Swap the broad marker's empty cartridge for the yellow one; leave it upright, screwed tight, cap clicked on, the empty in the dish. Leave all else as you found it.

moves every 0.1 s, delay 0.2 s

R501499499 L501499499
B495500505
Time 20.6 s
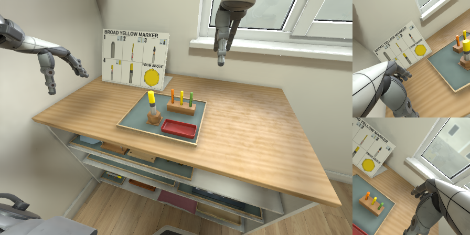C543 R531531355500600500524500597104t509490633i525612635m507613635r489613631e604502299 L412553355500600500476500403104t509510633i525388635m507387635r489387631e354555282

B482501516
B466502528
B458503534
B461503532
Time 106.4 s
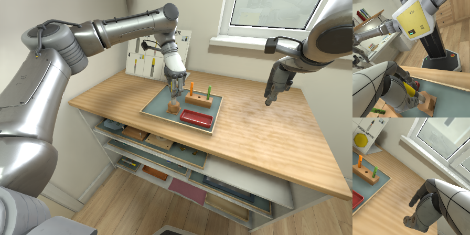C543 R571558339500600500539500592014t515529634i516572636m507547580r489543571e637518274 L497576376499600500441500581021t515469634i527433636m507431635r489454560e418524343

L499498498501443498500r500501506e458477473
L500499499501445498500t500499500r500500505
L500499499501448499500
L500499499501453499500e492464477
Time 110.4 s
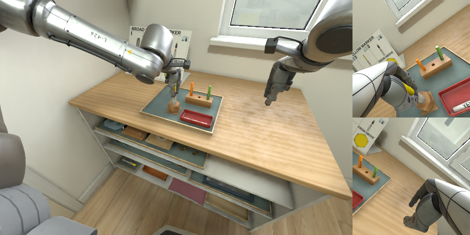C543 R571557339500600500539500592014t515529634i516572636m507547580r489543571e637519274 L498576376498600500453499412012t516464634i526438635m507434635r489456563e405499326

L499499500500541499500t501484495
L499499501500540499500t501484495r500498499e496515507
L500499501499540499500t501484495e494534516
L499500500499543499500t501484495e496550524
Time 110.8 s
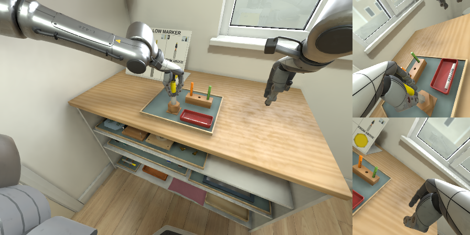C543 R571558339500600500539500592014t515529634i516572636m507547580r489543571e637519275 L498576376499600501411499454012t516464634i526438635m507434635r489454561e400501325

L499500500499550500500t501483495
L499499500499556500500t501483495
L501499499498558499500t501484495
L501499499498559500500t501484494e548527530
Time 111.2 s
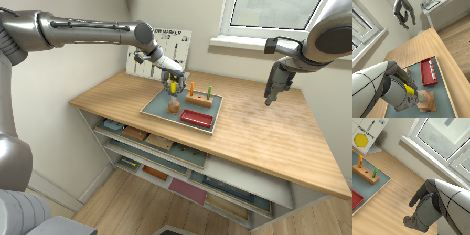C543 R571558339500600500539500592014t515529634i516572636m507547580r489543571e637519274 L497576376499600502402499520012t516464634i526437635m507433635r489453560e402518334

L501499499499559500500t501484494
L501499499499555501500t500484494e557513522
L501499499499546501500t500484495e550506515
L501499499499534501500t500484495
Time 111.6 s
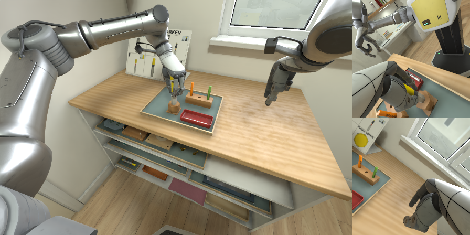C543 R571558339500600500539500592014t515529634i516572636m507547580r489543571e637518274 L497576376501600501447500585012t516464634i526437635m507433635r489453560e420527344

L500499498499518501500t500484495e523500505
Lt500484495
L500499499500501501500t500486496m500509497
L500499499t500489497i499504499m500507498
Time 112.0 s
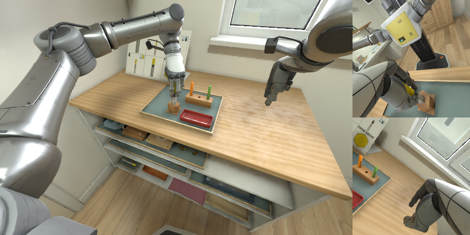C543 R571558339500600500539500592014t515529634i516572636m507547580r489543571e637518274 L497576376501600499475501597012t516464634i526438635m507433635r489453560e429527346

Lt500493498i499502499m500504498
L499499499501498500500t500498500i500501500m500501500
L499499499501496500500t500500499i500499500m499500500
L499499499500495500500m500499500
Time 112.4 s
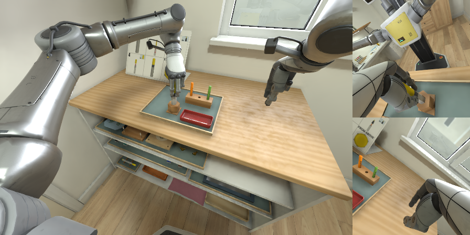C543 R571558339500600500539500592014t515529634i516572636m507547580r489543571e637518274 L497576376500600500475500597014t516465634i526437635m507433635r489453560e429527346

L500500499500490500500t500500499
L500500499500480500500t500501500i500499500m500499499
L499499498500467500500t499504500i500496499m500496499e472495492
L499499498500454500500t499505500i500492499m500495499r500502504
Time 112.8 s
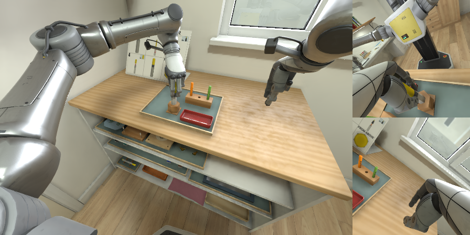C543 R571558339500600500539500592014t515529634i516572636m507547580r489543571e637518274 L497576376500600500460500591017t516466634i526436636m507431635r489453560e425526345

L499498499500446499500t499503500i500493500m500497500r500503507e453485480
L499498499501442499500i500496501m500500501r500503507
L499498499501442499500r500501506
L500499498501446498500r500500504e469472473
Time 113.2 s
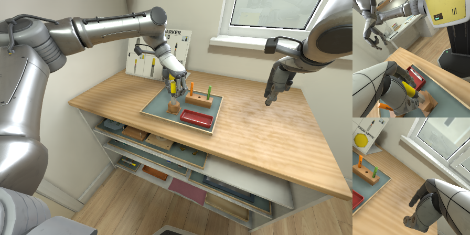C543 R571558339500600500539500592014t515529634i516572636m507547580r489543571e637519274 L497577376498600500410498543027t515471634i526428635m507427635r489456567e408520338

L500498499501449498500r500500503
L501498499501453499500e492464477
L501498498501457499500
L501498498502458499500
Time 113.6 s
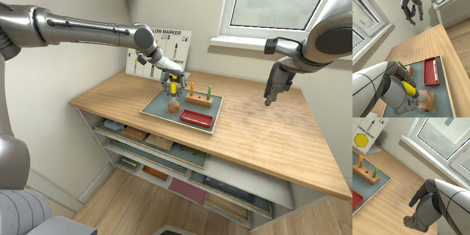C543 R571558339500600500539500592014t515529634i516572636m507547580r489543571e637519274 L497576377499600499404498472026t515471634i526428636m507428636r489457571e399507328

L500498498502457499500e507483495
L500499498502455499500
L501499499501450500500
L501499500501445500500e536489512
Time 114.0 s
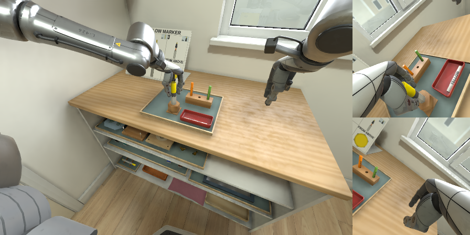C543 R571558339500600500539500592014t515529634i516572636m507547580r489543571e637519274 L497576376500600499437499422026t515471634i526428636m507428636r489457571e402500325

L501498500501443501500
L501498499501442501500e558481512
L501498500501442501500
L500499500501441502500e566486509
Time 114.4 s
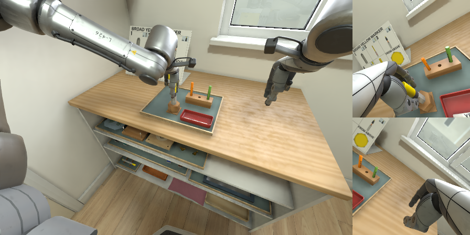C543 R571558339500600500539500592014t515529634i516572636m507547580r489543571e637518274 L498576376501600499510499401026t515471634i526428636m507428636r489457571e417494329

L500499499500441502500
L500498499500442502500
L500498499500449502500e550503505
L500499499500457502500
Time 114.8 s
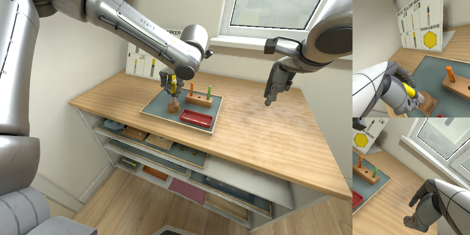C543 R571558339500600500539500592014t515529634i516572636m507547580r489543571e637519274 L497576377502600500580499440026t515471634i526428636m507428636r489457571e440491332

L500498498500473502500
L499499498499488501500
hold
hold
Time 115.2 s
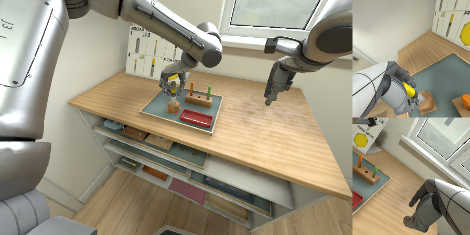C543 R571558339500600500539500592014t515529634i516572636m507547580r489543571e637518274 L498576376500600500597500478026t515471634i526428636m507428636r489457571e450491333

L499499500500501501500i500501500m500501500
L499499500500502500500t500497501i500505500m500505500
L499499499500502500500t501496501i500506500m500506500
L499499499500502500500i500506500m500506500
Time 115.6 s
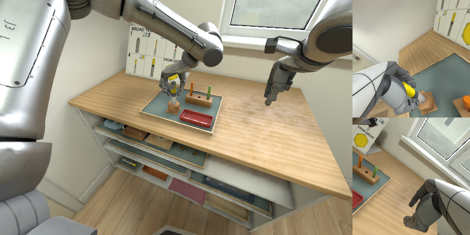C543 R571557339500600500539500592014t515529634i516572636m507547580r489543571e637518274 L498576377500600500597500477024t515470634i526430636m507430636r489457571e450492333

L499499499501503500500t501494500i500506500m500506500
L499499499501506500500t500499500i500506500m500501500
L499499499500514500500t500499499i499506499m500500499
L499500499500524500500t501492498i499503499m500505498
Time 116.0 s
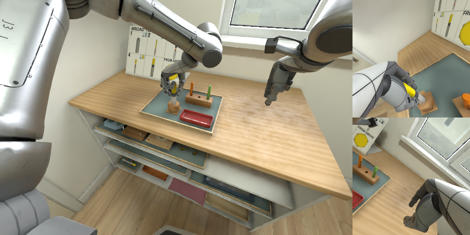C543 R571557339500600500539500592014t515529634i516572636m507547580r489543571e637518274 L497576376500600500596500472016t516467635i526437636m507435637r489457571e449491333

L499500499500536500500t502483495i498505497m499509496r500500497
L499499499500545499500t503476492i498509496m499512495e464499497
L499499499500549499500t503474491i498511496m499512495r500500497
L499499499500549499500t502475492i498512496r500500497
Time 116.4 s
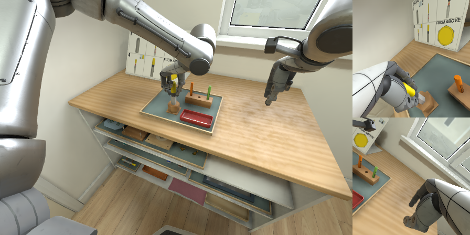C543 R571558339500600500539500592014t515529634i516572636m507547580r489543571e637518274 L498576377499600500573500432013t516466634i526437635m506436635r489457569e439490332

L499500499500550499500t502476492r500500497e449512496
L499499499500550499500t502477492r500500497
L499499499500549499500t502476491m500512494r500499497
L499499499500549498500t502476491r500499497e453518491
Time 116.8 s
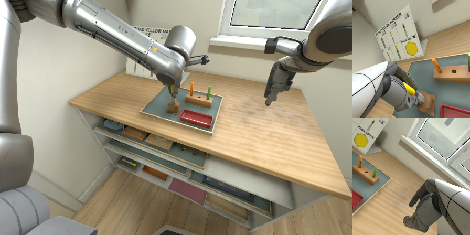C543 R571558339500600500539500592014t515529634i516572636m507547580r489543571e637519274 L498576376499600500512500401012t516465634i526438636m506436636r489457565e419494330

L498499499500550498500t502476491r500499497
L498499499500549499500t502476492m499512495
L499499500500541499500t502476492r500499498e481506492
L500499500500533498500t502477492
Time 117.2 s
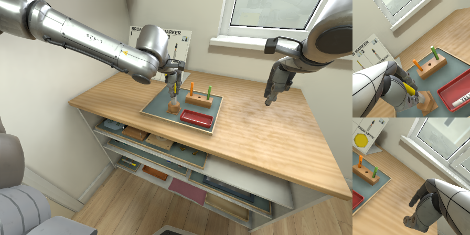C543 R571558339500600500539500592014t515529634i516572636m507547580r489543571e637519274 L498576376499600500446499416012t516465634i526437636m507436636r489455562e403500326

L499499500499529499500t502476491r500498499
L499499500499527499500t502476491
L499499500500527500500t502476491
L499499500500527500500t501477491
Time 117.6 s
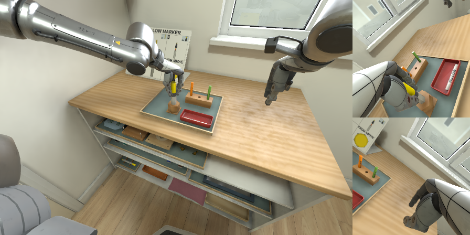C543 R571557339500600500539500592014t515529634i516572636m507547580r489543571e637518274 L498576376499600500415500447012t516465634i526437636m506436636r489453560e400500324

L499499500500528500500t501477491
L500499500499528499500t501477492
L500499500499528499500t501478492e506522516
L500499500499528500500t501478492
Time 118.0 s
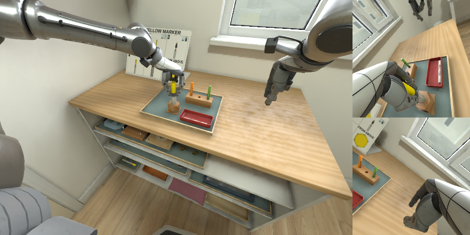C543 R571557339500600500539500592014t515529634i516572636m507547580r489543571e637518274 L497576376500600501402500483011t516464634i527437636m506436636r489453560e400506328

L500499500499528500500t501478492
L500499500499528500500t501478492i497513495
L500499499499528500500t501478492e519517517
L500499498499528500500t500478492
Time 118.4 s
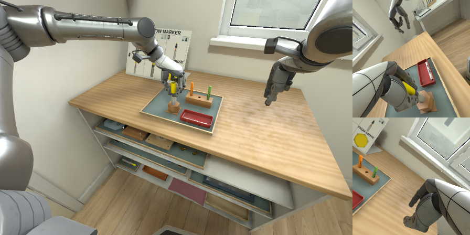C543 R571558339500600500539500592014t515529634i516572636m507547580r489543571e637519274 L497576376501600501402500521011t516464634i527436636m506437636r489453560e403515334

L500499498500524500500t500478492i496515494m501509496
L500499497500519501500t500478492i496516494
L500499497500511501500t500478492
Lt500478492i496518493m500505497
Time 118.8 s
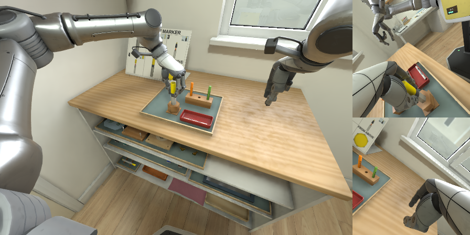C543 R571558339500600500539500592014t515529634i516572636m507547580r489543571e637518274 L498576376501600501415500552010t516464634i527435636m507440635r489453560e410519338

Lt500478492m500504498
Lt500478492
Lt500483494i497514495m500503498
L499498498t500494499i499505499m500501500
L499497498t500501500i501500500m500499500
L499495498i500499500
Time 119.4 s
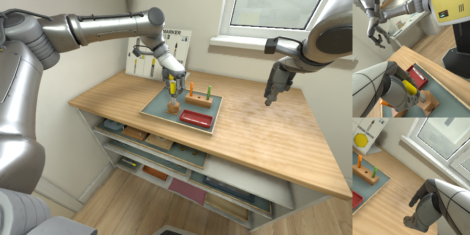C543 R571558339500600500539500592014t515529634i516572636m507547580r489543571e637518274 L498576376501600500417500556011t516464634i526434636m507441634r489453560e411520339

L499493498m500499500
L499488499t500500499i499499500m500499500e504495500
L499482499t500502499i500497499m500497499e505491499
L500472499t499506499i500493499m500491499r500501503e506488498
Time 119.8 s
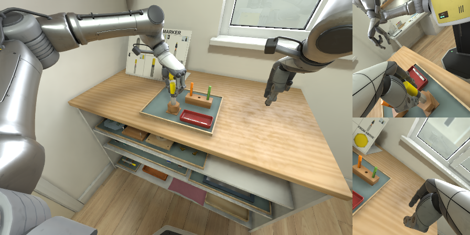C543 R571558339500600500539500592014t515529634i516572636m507547580r489543571e637518274 L497574376500600500417500556015t516467634i526432637m507438635r489453560e411519339

L499462499500499500500t499509500i500492499m500485500r500501505e506485497
L494460499500498500500t498510501i499491500m500486501r500501506
L487463500500497500500t498510501i499492500m500488501r500501506
L475473501500494500500t498510500i500491500m500491500r500501505
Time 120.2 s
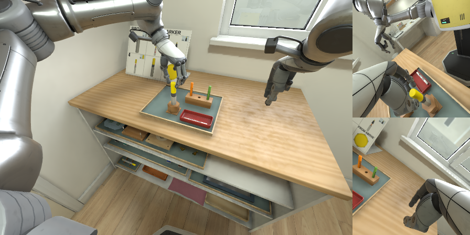C543 R571557339500600500539500592014t515529634i516572636m507547580r489543571e637518274 L496560376500600500416500554035t514475634i526424636m507424635r489454565e411513337

L463481503500491500500t498511500i500490500m500490500r500502504
L454487504499489500500t498511500i500490500m500490500e470496482
L451489504499488500500t499509500i500491500m500491501e470496480
L453489503500488501500t499504499m500494500r500500501e471497479
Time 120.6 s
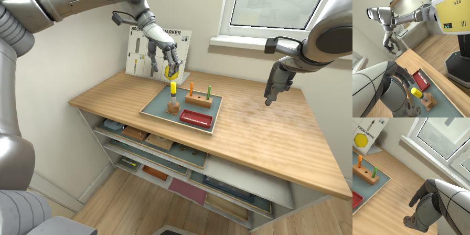C543 R571558339500600500539500592014t515529634i516572636m507547580r489543571e637518274 L483552377501600500410501545060t512488634i526412636m507412635r489456571e402510330

L456489502500489501500e475500482
L465491502500492501500e482500487
L476495502500494500500e489501492
L489497501
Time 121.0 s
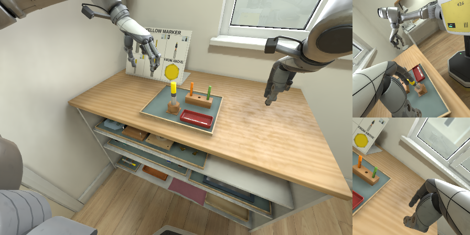C543 R571557339500600500539500592014t515529634i516572636m507547580r489543571e637519274 L466548379500600500405500530070t512492634i526406636m507406635r489456571e391509322

hold
hold
hold
hold
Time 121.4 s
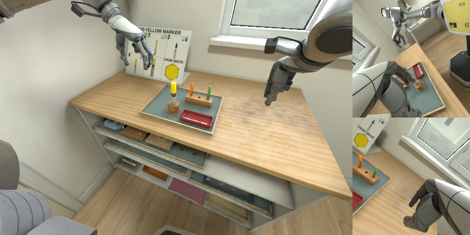C543 R571558339500600500539500592014t515529634i516572636m507547580r489543571e637519274 L463547380501600500404501528070t512492633i526406636m507406635r489456572e389509321

hold
L501499498
hold
hold
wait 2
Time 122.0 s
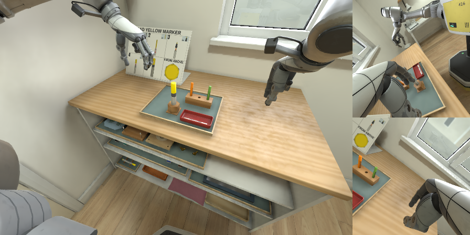C543 R571558339500600500539500592014t515529634i516572636m507547580r489543571e637519274 L463547379500600500404500528070t512492633i526406636m507406635r489456572e389509321

hold
hold
hold
hold
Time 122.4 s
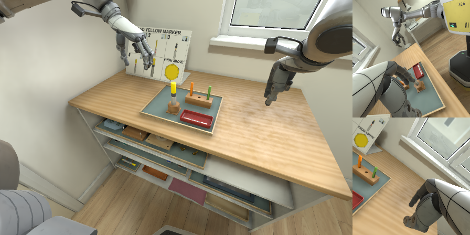C543 R571557339500600500539500592014t515529634i516572636m507547580r489543571e637519274 L463547379500600500404500528070t512492633i526406636m507406635r489456572e389509321

hold
hold
hold
hold
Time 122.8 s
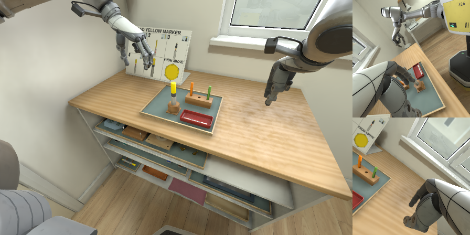C543 R571557339500600500539500592014t515529634i516572636m507547580r489543571e637519274 L463547379500600500404500528070t512492633i526406636m507406635r489456572e389509321

done
